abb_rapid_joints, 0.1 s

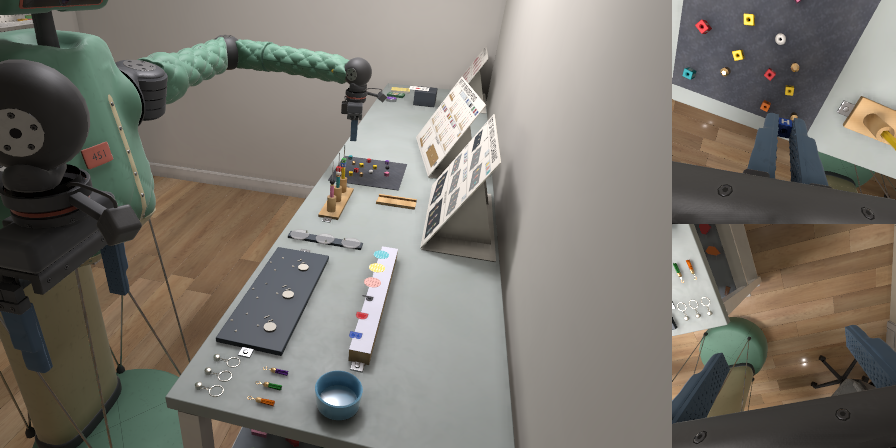R joints 18 109 -5 123 112 -91 30, 508 -537 1192, 0 0 -100, 0 -100 0, 110. L joints 79 94 -78 112 -90 90 26, 559 673 1001, 0 1 -100, 15 -99 -1, 12. Torso joints 653. Base. Camera 834 -859 1526, -18 86 -48, 97 23 4
T_ROB_R: MoveAbsJ [18.2,108.6,-5.2,123.3,112.3,-91.4,29.8], vmax, fine, tool0;
T_ROB_R: g_MoveTo 110.0;
T_ROB_L: MoveAbsJ [78.5,94.4,-78.2,111.6,-89.6,89.9,26.0], vmax, fine, tool0;
T_ROB_L: g_MoveTo 12.4;
Set_torso [653.2];
Set_base [0.0,0.0,0.0];

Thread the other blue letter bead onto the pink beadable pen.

T_ROB_R: MoveAbsJ [18.3,108.6,-5.2,123.3,112.3,-91.4,29.8], vmax, fine, tool0;
T_ROB_L: MoveAbsJ [79.1,92.7,-75.6,115.7,-88.0,92.7,29.6], vmax, fine, tool0;
T_ROB_L: g_MoveTo 9.4;
